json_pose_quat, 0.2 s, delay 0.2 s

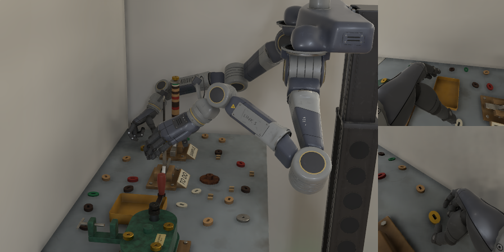R 628 -252 27, -19 47 -86, 93 37 0, 25, tips 16 19 107, 17 74 107, 6 44 74, -10 40 66, -21 39 59. L 453 248 220, 25 -43 -87, -87 -50 0, 96, tips 15 12 123, 21 -106 124, 4 -106 125, -13 -107 122, -28 -104 102. Base. Camera 225 1600 782, 11 -93 -34, -99 -12 1
{"right": {"position": [0.628, -0.252, 0.027], "rotation": [0.217, -0.541, -0.800, -0.144], "gripper": 0.025, "thumb": [0.016, 0.019, 0.107], "index": [0.017, 0.074, 0.107], "middle": [0.006, 0.044, 0.074], "ring": [-0.010, 0.040, 0.066], "little": [-0.021, 0.039, 0.059]}, "left": {"position": [0.453, 0.248, 0.220], "rotation": [0.128, 0.836, -0.485, 0.224], "gripper": 0.096, "thumb": [0.015, 0.012, 0.123], "index": [0.021, -0.106, 0.124], "middle": [0.004, -0.106, 0.125], "ring": [-0.013, -0.107, 0.122], "little": [-0.028, -0.104, 0.102]}, "base": [0.000, 0.000, 0.000]}

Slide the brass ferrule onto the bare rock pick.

{"right": {"position": [0.625, -0.250, 0.029], "rotation": [0.207, -0.582, -0.770, -0.158], "thumb": [0.016, 0.019, 0.106], "ring": [-0.010, 0.040, 0.067]}, "left": {"position": [0.453, 0.249, 0.220]}}
